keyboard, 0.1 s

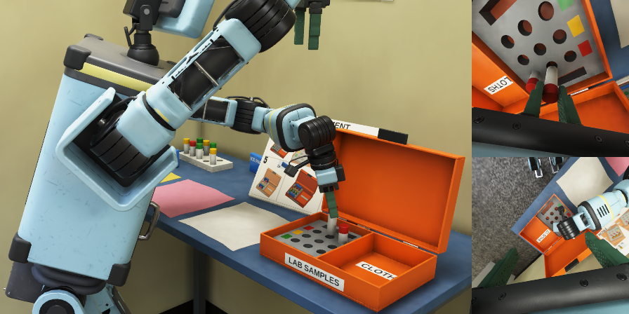R 156 102 1254, 0 100 0, -14 0 99, 110. L 255 524 1319, 25 97 0, 6 -1 100, 24. Base. Camera 636, 1 28 96, 100 -2 0

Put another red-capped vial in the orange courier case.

L> a1 f1 s1 x10
